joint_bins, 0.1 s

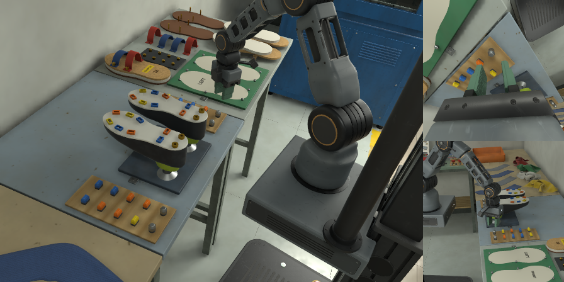R joints 22 33 107 0 41 -90, 471 -163 112, -2 0 -100, -93 37 2, 32. Torso joints 546. Base. Camera -41 811 830, 36 -67 -65, -83 -55 10

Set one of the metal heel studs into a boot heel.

128 134 127 129 122 125 86 128 128 128 128
